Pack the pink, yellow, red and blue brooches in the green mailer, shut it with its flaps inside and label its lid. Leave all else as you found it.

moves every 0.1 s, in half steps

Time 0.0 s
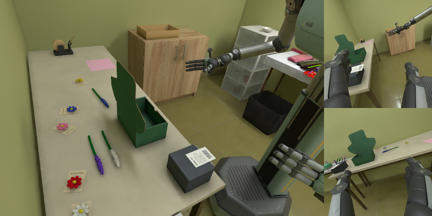C536 R561618512417507445448526582126t500425645i523574647m500574647r477574647e692582551 L604604344452508587583537542126t500576645i523426647m500426647r477426647e698555312

R501498501 L501498501
R501494501 L501494501
R501482501e500482500 L501482501e500482500
R501468501e499466499 L503466503e500464500
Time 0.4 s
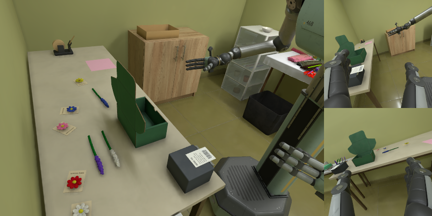C536 R561615512417507445448525582126t500425645i523574647m500574647r477574647e692581551 L604601344452508587583537542126t500576645i523426647m500426647r477426647e698554312

R501454501e500456500 L503452503e501456501
R501446501e504454501 L501444501e504456501
R503450503e503456503 L501448501e504458501
R503458503e500460500 L501458501e500460500
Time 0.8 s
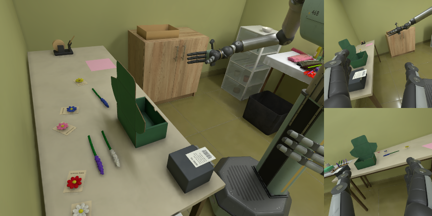C536 R561605512417507445448526582126t500425645i523574647m500574647r477574647e692571551 L604591344452508587583537542126t500576645i523426647m500426647r477426647e699544313

R501462501e499462499 L501462501e499460499
R501460501e500460500 L501460501e500460500
R501462501e500460500 L503460503e500462500
R501468501e497462497 L503468503e496462499
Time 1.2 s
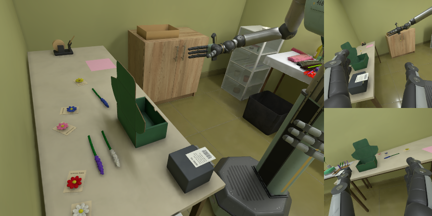C536 R561596512417507445448525582126t500425645i523574647m500574647r477574647e692562551 L604582344452508587583537542126t500576645i523426647m500426647r477426647e699535313

R501482501e497474497 L501482501e493472499
hold
hold
L501498501
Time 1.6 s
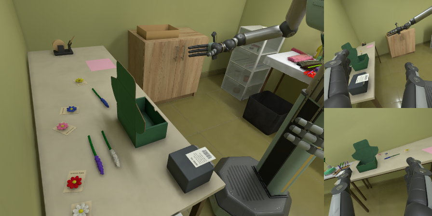C536 R560595512417507445448525582126t500425645i523574647m500574647r477574647e692559551 L604581344452508587583537542126t500576645i523426647m500426647r477426647e698532312

hold
hold
B503498502
B509495506
B518491512
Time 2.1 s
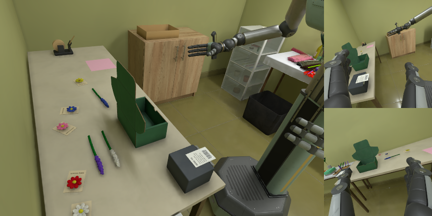C536 R559594511417507445448525581126t500425645i523574647m500574647r477574647e689559552 L604581344451507587582537543126t500576645i523426647m500426647r477426647e697532313

B526486517
B534482522
B541479526
B547476530
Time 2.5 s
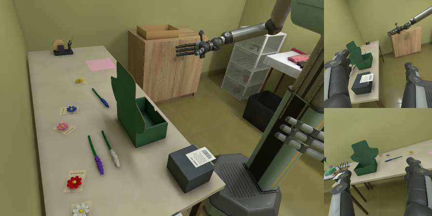C536 R540594509421507439443525578126t500425645i523574647m500574647r477574647e667559557 L595581345446508584579537548126t500576645i523426647m500426647r477426647e691532320

B552473533
B556472536
B558471537
B561470539
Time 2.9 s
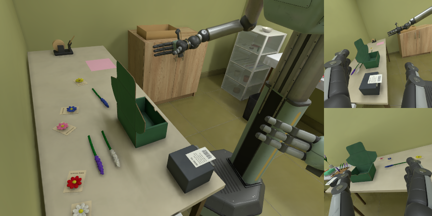C536 R508595502428507431434525571126t500425645i523574647m500574647r477574647e630559564 L581581344437508577574537556126t500576645i523426647m500426647r477426647e679532330

R500500500 B561470540
B559471538
B557471537
B554472535
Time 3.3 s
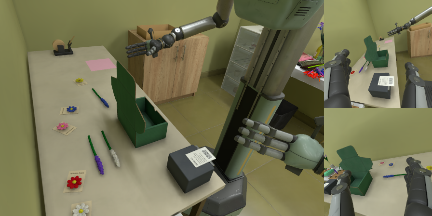C536 R478595491436507424427526564126t500425645i523574647m500574647r477574647e588559566 L567581342429508570568537564126t500576645i523426647m500426647r477426647e665532340

B549475532
B543478528
B537481524
B529485519
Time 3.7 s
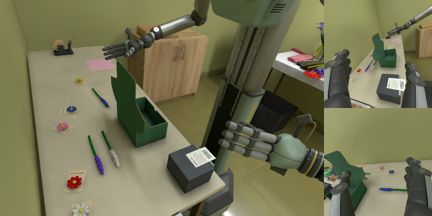C536 R452595479443507418422526557126t500425645i523574647m500574647r477574647e557559564 L555581340423508563561537570126t500576645i523426647m500426647r477426647e654532346

B521489514
B513493509
B506497504
hold
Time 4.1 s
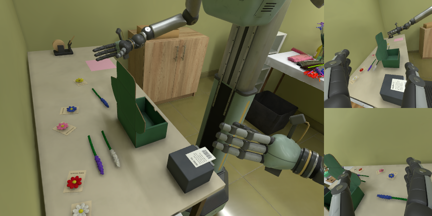C536 R443595474446507416420526554126t500425645i523574647m500574647r477574647e547559563 L551581338421508560558537572126t500576645i523426647m500426647r477426647e650532348

hold
hold
hold
hold
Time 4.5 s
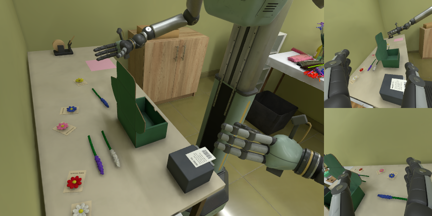C536 R443595474446507416420525554126t500425645i523574647m500574647r477574647e547559563 L552581338421508560558537572126t500576645i523426647m500426647r477426647e650532348

hold
hold
hold
R497504497507494507500t500501500i500499500m500499500r500499500 L480508503487502499500t500498500i500502500m500502500r500502500
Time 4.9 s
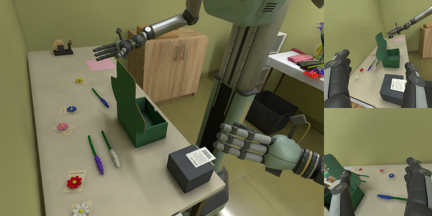C536 R443595474446507416420526554126t500425645i523574647m500574647r477574647e547559563 L551581338421508560558537572126t500576645i523426647m500426647r477426647e650532348

R490510490516488515500t500505500i500495500m500495500r500495500 L455520503476506496500t500495500i500505500m500505500r500505500
R482516485526480522500t500508500i500492500m500492500r500492500 L429530503465508493500t500492500i500508500m500508500r500508500
R476522482534474528500t500510500i500490500m500490500r500490500 L414538505453510490500t500490500i500510500m500510500r500510500
R473524479537472534500t500510500i500490500m500490500r500490500 L404542506448512490500t500490500i500511500m500511500r500511500
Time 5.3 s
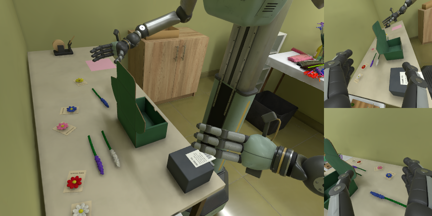C536 R440598470457515411410502544116t500432645i523565647m500565647r477565647e534556566 L537588339425527561564551557116t500568645i523434647m500434647r477434647e643533342

R476524476537470534500t500508500i500489500m500489500r500489500 L404542506446510492500t500491500i500511500m500511500r500511500
R476522476540470534500t500507499i500489499m500489499r500489499 L405542508446510492500t500493500i500511500m500511500r500511500
R479522476540470534500t500506499i500489499m500489499r500489499 L407542506446510492500t500494500i500511500m500511500r500511500
R479522476537472534500t500506500i500490500m500490500r500490500 L405542508446512492500t500494500i500511500m500511500r500511500
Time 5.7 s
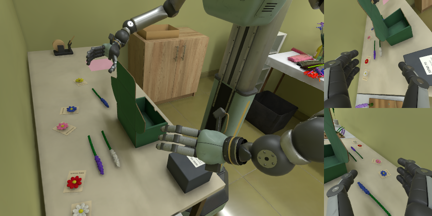C536 R435604464471532410407469518093t500441645i523552646m500552646r477552646e515551567 L516598339432554550572564527093t500559646i523448647m500448647r477448647e628537337

R477522475537472534500t500507499i500489500m500489500r500489500 L407542509448512490500t500493500i500511500m500511500r500511500
R477522475538470532500t500508499i500489500m500489500r500489500 L405542508448510490500t500492499i500511500m500511500r500511500
R477520475538470532500t500510500i500490500m500490500r500490500 L407542506446510492500t500491499i500510500m500510500r500510500
R480520475540472534500t500510500i500495500m500495500r500495500 L407542506446510492500t500490500i500505500m500505500r500505500
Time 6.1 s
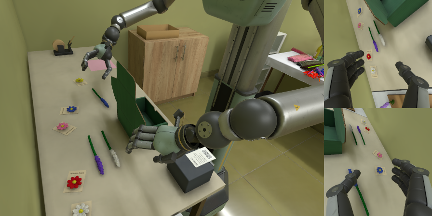C536 R429610458481551416418445486073t500449645i523540646m500540646r477540646e500547563 L495609340441574531577564495073t500551645i523461647m500461647r477461647e609544336

R480522475538472535500t500510500i500496500m500496500r500496500 L407544506448510490500t500490500i500504500m500504500r500504500
R480522475537472534500t500510500 L408544508448510490500t500490500i500502500m500502500r500502500
R480522472538472532500t500499500 L408544508448510490500t500501500
R481522470540470534500t500503500i500496500m500496500r500496500 L407544506448512490500t500497499i500503499m500503499r500503499
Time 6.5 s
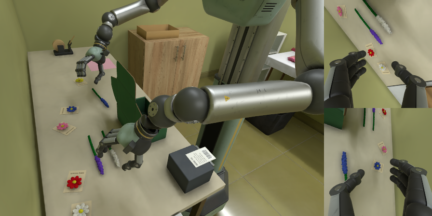C536 R424616453482569430440435452061t500458645i523536646m500536646r477536646e489546555 L474619341448585504579550465061t500542645i523464647m500464647r477464647e586549341

R481522470537470534500t500502500i500499500m500499500r500499500 L407544503449512492500t500498500i500500499m500500499r500500499
R480522472537472534500t500502500 L415542503453510493500t500495500
R481522470540472534500t500505500i500499500m500499500r500499500 L425538505458508492500t500499500i500499500m500499500r500499500
R483522472540472534500t500503500i500501500m500501500r500501500 L448526502469506495500t500496499i500502500m500502500r500502500
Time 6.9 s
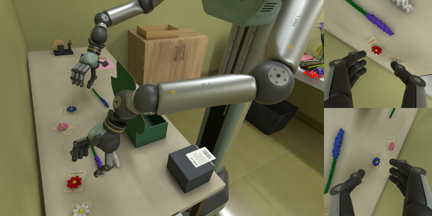C536 R419622447476582447471442424058t500459645i523535646m500535646r477535646e481546544 L454628341453585478578528444058t500540645i523464646m500464646r477464646e565550350

R484522470538470535500i500499500m500499500r500499500 L469514500482504499500t500498500i500500501m500500501r500500501
R484522470537472534500i500501500m500501500r500501500 L491508497492500500500t500497499i500501500m500501500r500501500
R484520470537472534500t500501500 L503502500t500499500i500499500m500499500r500499500
R486518475533476529500
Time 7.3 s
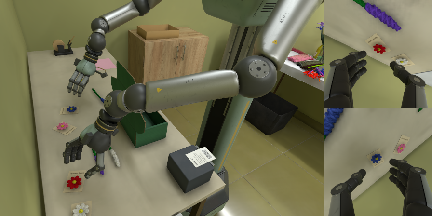C536 R415627441466586463499461408056t500461645i523535646m500535646r477535646e476547532 L450630340454584471578522441055t500538644i523465646m500465646r477465646e559549353

R489516480526482522500
R493510487517488517500
R497504494510492510500
hold
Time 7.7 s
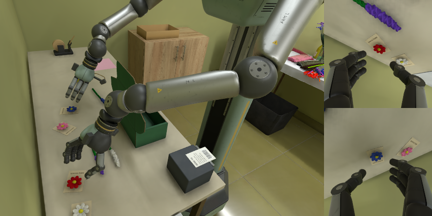C536 R412631438456586473517479404056t500462645i523535646m500535646r477535646e474547526 L450631341454584471578522441056t500538645i523464646m500464646r477464646e559549353

hold
R501498501 L503498500
hold
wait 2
R503496500
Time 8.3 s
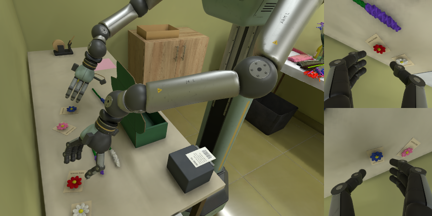C536 R412631438456586474517479404056t500462645i523535646m500535646r477535646e474547526 L450631340454584471578522441056t500538645i523464646m500464646r477464646e559549353

R506496500 L504496501
hold
hold
hold
R496516496t500501500i500499500m500499500r500499500 L493518493t500499500
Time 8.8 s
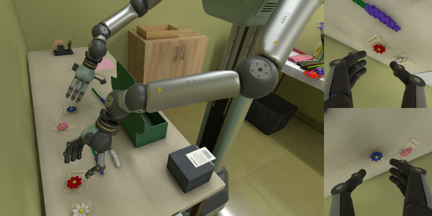C536 R412631438456586473517479404056t500462645i523535646m500535646r477535646e474547526 L450630341454584471578522441056t500538645i523464646m500464646r477464646e560549353

R489536492t500505499i500498500m500498500r500498500 L480536486t500495500i500502500m500502500r500502500
R486546489t500501500i500499500m500499500r500499500 L476546482t500499500i500500501m500500501r500500501
R484546490t500504500i500498500m500498500r500498500 L477548483t500496500i500502500m500502500r500502500
R489540492t500499500i500501500m500501500r500501500 L486542489t500501500i500501500m500501500r500501500
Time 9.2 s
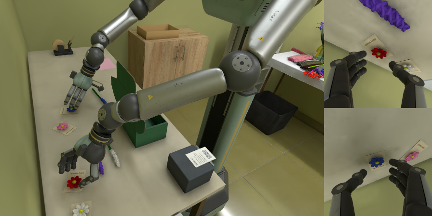C536 R410639436456586474517479404053t500464645i523534646m500534646r477534646e475550520 L446639337454584471578522441053t500536645i523465647m500465647r477465647e550549360

R494530494i500501500m500501500r500501500 L491530494
R499514499t500499500i500501500m500501500r500501500 L499514496
R503502500
L506502500
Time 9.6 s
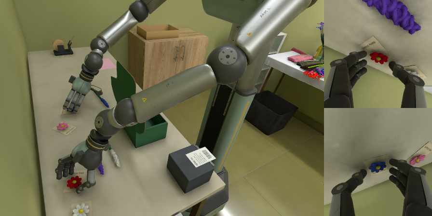C536 R408645435456586473517479404053t500464645i523535646m500535646r477535646e475551516 L443644336454584471577522441052t500535644i523466647m500466647r477466647e545548365

hold
Lt500499501i500502500m500502500r500502500
R501502501 L506498503t500496501i500505500m500505500r500505500
R501504501 L507496504t500492501i500508500m500508500r500508500
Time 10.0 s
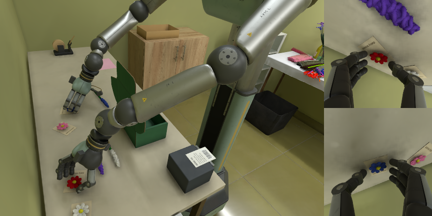C536 R408645435456586473517479404053t500464645i523535646m500535646r477535646e475551516 L443644336454584470578522441049t500534645i523467647m500467647r477467647e546548365

R503502500 Lt500489500i500511500m500511500r500511500
Lt500498500i500501500m500501500r500501500
Lt500497499i500501500m500500499r500500499
R503500500 Lt500495498i500503499m500499499r500499499
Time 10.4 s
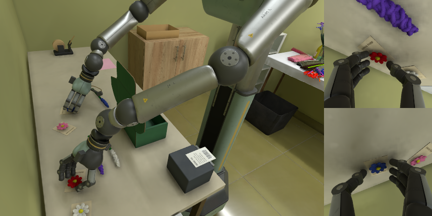C536 R408645435456586474517479404053t500464645i523535646m500535646r477535646e475551516 L444644336454584471578522441038t500529645i523471647m500473646r477473646e546549364

L503498500t500493497i500505498m500502499r500502499
Lt500494498
Lt500493499i500506499m500504500r500504500
Lm500503500r500503500
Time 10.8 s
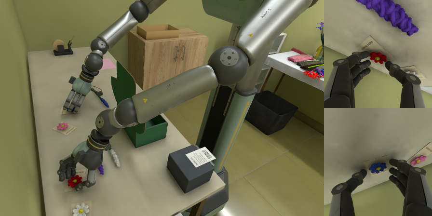C536 R408646435456586474517479404053t500464645i523535646m500535646r477535646e475551516 L444645336454584471578522441032t500525644i523471646m500476646r477476646e546549365

hold
Lt500494499i500508499m500502500r500502500
Rt500500501 Li500509499m500502500r500502500
Lm500502500r500502500
Lt500494498i500510498m500502500r500502500
hold
R500502500t500504500i500497500m500497500r500497500 L503486500t500493498
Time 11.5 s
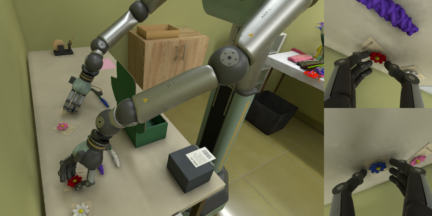C536 R408645435456586474517480404053t500464645i523535646m500535646r477535646e475551516 L444644336454584471578522441027t500524644i523472647m500479646r477479646e546549365

R496500499t500507500i500493500m500493500r500493500 L504464501
R494500497t500510499i500490500m500490500r500490500 L508450500500502500500
Rt500512500i500488500m500488500r500488500 L517446500501504501500
Rt500503499i500499500m500499500r500499500 L535450501503508503500
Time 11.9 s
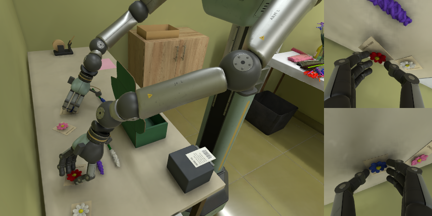C536 R407646434456586474517480404037t500471645i523527647m500526647r477526647e475551515 L445635336453584472577523440026t500523644i523472647m500480645r477480645e553548357

R503498500t500504499i500499500m500501500r500501500 L557454505504512504500e572496442
R503500500t500505498i500498499m500501500r500501500 L578460507506516506500
Rt500502499i500498499m500501500r500501500 L595466509510518507500
Rt500503500i500495499m500498500r500498500 L603476515510520507500
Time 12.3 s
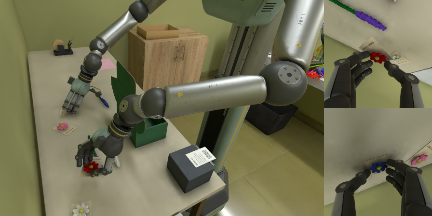C536 R407646434456586473517479404036t500473644i523528647m500526647r477526647e475551514 L461627338447583481569528433026t500523644i523473647m500480645r477480645e574548343

Rt500503500 L605482519509520508500
L603488523507520507500
L602490528506520508500
Rt500504499i500495499m500499499 L599490536504518507500e592466475
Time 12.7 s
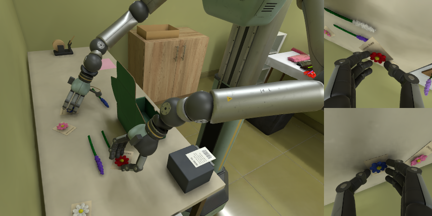C536 R407646434456586473517479404034t500473645i523527647m500525647r477525647e475551514 L483623343440580493556535425025t500523644i523473647m500480645r477480645e599543335

Rt500505499m500498499r500499499 L595490543504516507500e580462481
Ri500494499r500498499 L589490552503516506500
Ri500495499r500499500 L580492562501514504500
Rt500503499 L561490569500512503500
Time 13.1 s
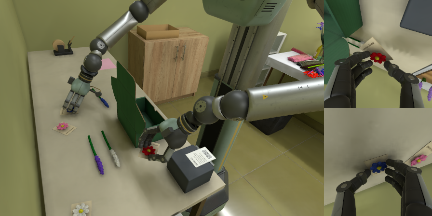C536 R407646434456586474517479404032t500474645i523527647m500524646r477523646e475551514 L503622354437578502545539420025t500523644i523473647m500480645r477480645e616535332

Rr500501500 L541490569497512500500
L520490573497510497500
L499486583497510494500
Ri500495499 L484486593496510493500
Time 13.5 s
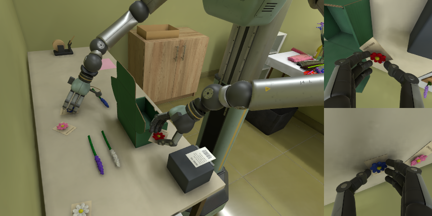C536 R407646434456586474517479404032t500475645i523527647m500524646r477524646e475551514 L508619371439579506539536415025t500523644i523474647m500480645r477480645e617537333

Rt500504499r500499500 L470484596494508492500
Rt500505499i500494499m500499500 L460484598493506490500
Rt500504499i500495499 L453486597491508492500
Rt500503499 L451490592491508492500e401554543
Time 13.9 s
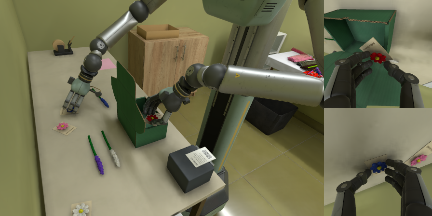C536 R407646434456586473517479404031t500475645i523526646m500523646r477523646e475551514 L499617392444583505536529412025t500523644i523474647m500480645r477480645e602549340

Rt500504499 L450490594491506492500e393552554
Ri500494499m500499500r500499500 L450490588491506492500
L452492582494506492500
Rt500505499m500498500 L462494564496504493500
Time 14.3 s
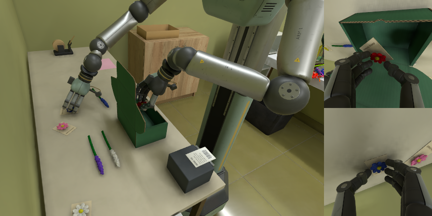C536 R407646434456586473517479404030t500475644i523526646m500523646r477523646e475551514 L488615411450586503534522408025t500522644i523474647m500480645r477480645e581560354

L478496543496502496500
Rr500499500 L490496521
Rt500506499i500494499m500497500 L499498507
Rr500498500
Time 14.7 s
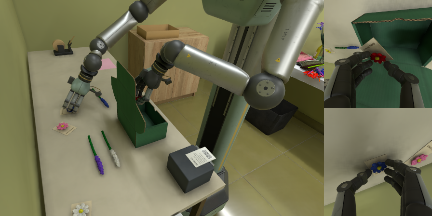C536 R407646434456586473517479404029t500476645i523525646m500523646r477522646e475551514 L484615417452587501533520408025t500522644i523474647m500480645r477480645e574563361

Rt500507498i500493498
Rm500497499
Rt500507498i500492499m500496499r500498500
Rt500507498i500493499 L501502499
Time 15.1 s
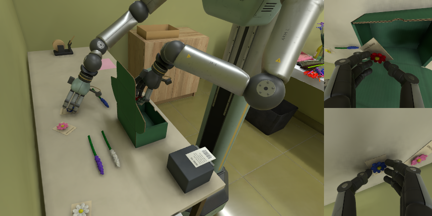C536 R407646434456586473517479404028t500477644i523525646m500522646r477520646e475551514 L484615417452587501533520408025t500522644i523474647m500480645r477480645e574563361

L501518499500500497500
L500538497500500492500
L497558497500500489500
L497574497500500486500
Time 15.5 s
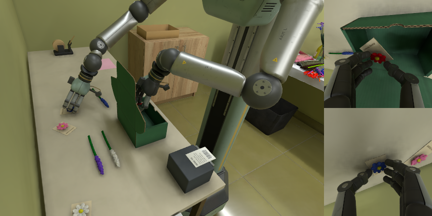C536 R407646434456586473517479404027t500477644i523524647m500522646r477519646e475551514 L484626417458591501535517408025t500522644i523474647m500480645r477480645e573563362

L500568497501500487500
L500558497500500492500
L500550500500500494500
Rt500507498i500492498m500496499 L501548501500500494500
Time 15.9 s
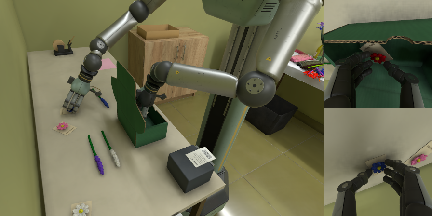C536 R407646434456586473517479404027t500477644i523524647m500522646r477519646e475551514 L484639416464593501536515408025t500522644i523474647m500480645r477480645e570563364

L503540500
L501528499t500496499i500506499m500501500r500501500
L503514500501500499500t500499500i500502500
Lt500501500i500499500m500499500r500499500
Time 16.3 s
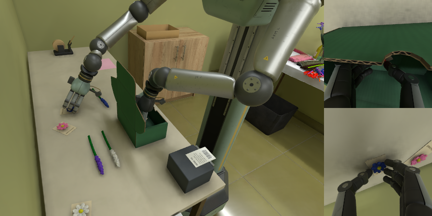C536 R407646434456586473517479404026t500478644i523524646m500521645r477519646e475551514 L484644416466594501536514408025t500522644i523474647m500480645r477480645e569564366

L503498500500500500500
Lt500501500i500499500m500498500r500498500
Lt500501500m500498500r500498500
Lt500503500i500497500m500496500r500496500
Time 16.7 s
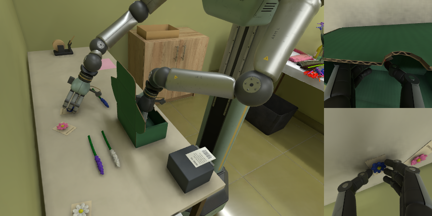C536 R407646434456586473517479404025t500478644i523524646m500521645r477519646e475551514 L484644416466594501536514408028t500524644i523472647m500478646r477478646e569564366

R503498500 L501496501t500508500i500494499m500492500r500492500
R504478501 L501478501500500503500m500493501r500492501
R504456501e487484518 L503454500500500506500t500506501i500497500m500494501
R510444504499498501500t500503500i500494499m500500501 L507426499500500508500i500501500e508494483
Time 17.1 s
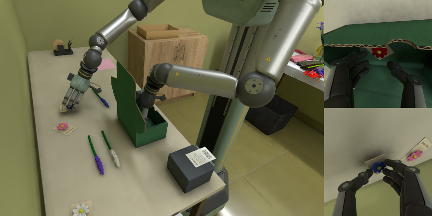C536 R407641435456586473517479404022t500479644i523524646m500518645r477519646e474550517 L484639416464593501536515408042t500531644i523467646m500471646r477471646e570564364

R523446511499496501500t500501500i500495499m500502501r500502500 L510408501500500511500r500498500
R541452524499492499500 L511402503500500517500
R560456534496490499500 L516406504499500518500t500499500m500501500r500501500
R577464542496486499500t500503499r500499500 L517420497497504514500t500495500i500504500m500505500r500505500
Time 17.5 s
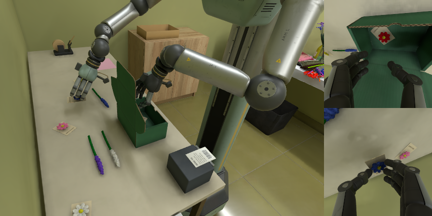C536 R417630440458585469523477406025t500477645i523524647m500520646r477521646e475546531 L486616417452588501533519407044t500532645i523468646m500470646r477470646e575563360

R588472547494482497500t500504499i500494499m500499500 L517436489497508509500i500505500
R594478547494482497500t500505499 L518446476493516507500t500495500m500505500r500505500
R596482545496482499500t500506498i500493498r500499500 L520452463489522509500t500495500i500505500m500504500r500504500
R601484535496482499500t500507498m500498500r500499500 L524460453489526511500i500505500
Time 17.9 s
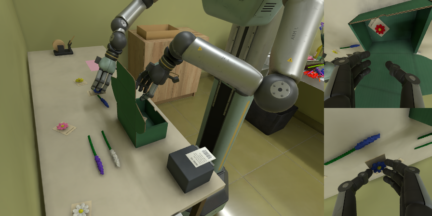C536 R438625451464584460536473411024t500478645i523524647m500519646r477519646e480541549 L490605411447585503519515403033t500526645i523474646m500476646r477476646e579560355

R605484528496480499500i500492498e519466558 L525464449489530511500t500496499i500501500r500501500
R600484512499482499500r500498500 L525468446487532513500t500499500i500501500
R592484498499484499500t500504499r500499500 L522472446487532513500i500501500r500501500
R588484480501484499500 L519478446487530513500
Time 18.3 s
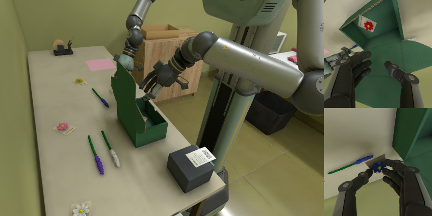C536 R457622452470584455546471416022t500478645i523524647m500518646r477518646e484535559 L494599401441581508497508400030t500525645i523476646m500477646r477476646e591550341

R583482461503486500500m500501500r500501500 L517480446489530514500
R579482440503488500500t500502500i500494499r500502501 L518484448490532513500
R573482426504488499500i500495499 L517486446489532511500
R566484416506488500500m500501500 L512488445487532513500
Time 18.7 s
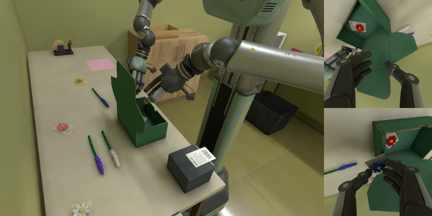C536 R476618438476586454555473421024t500477645i523523647m500519646r477519646e484543551 L497595388437576517470496405030t500525645i523477646m500477646r477477646e605539332

R560488410506490503500r500501500 L510492445489532514500
R556490409506492503500e495554397 L507496448490532513500
R555490408506492503500 L505498446489532511500
R550492412506492503500 L502500446489532511500
